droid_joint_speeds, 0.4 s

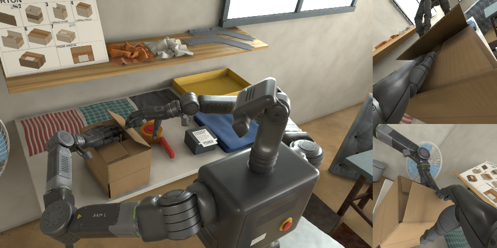R joints 85 27 -86 94 83 -27 1, 519 90 1028, 19 42 -89, 36 81 46, 96, tips 15 -12 123, 21 107 124, 4 106 126, -12 107 122, -28 104 102. L joints 55 48 -46 74 112 -61 -61, 567 229 942, 16 -35 -92, -38 84 -39, 30, tips 56 -104 74, 27 -144 97, 4 -153 102, -17 -145 98, -40 -123 85. Torso joints 302. Base. Camera -358 508 1805, 65 -47 -60, -52 -85 10

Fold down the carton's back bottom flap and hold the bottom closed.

[0.09, -0.10, -0.10, 0.10, -0.49, -0.18, 0.68, 0.00, 0.000, 0.000, 0.000, 0.001, -0.003, 0.000, 0.000, 0.000, 0.000, 0.000, 0.000, 0.000, 0.000, 0.000, 0.000, -0.01, -0.01, 0.00, -0.01, 0.00, 0.00, -0.01, 0.68, -0.003, 0.000, 0.002, 0.000, 0.000, 0.000, 0.000, 0.000, 0.000, 0.000, 0.000, 0.000, 0.000, 0.000, 0.000, 0.004, 0.000, 0.000, 0.000]
